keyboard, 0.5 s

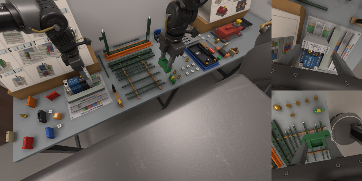R 141 412 385, 0 100 0, 44 0 -90, 47. L -272 475 375, -1 100 0, 50 0 -87, 84. Base. Camera 1389, 0 88 48, 100 0 0

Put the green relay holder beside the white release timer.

R> a93 f20 w2 x13 L> a32 r21 s50 q33
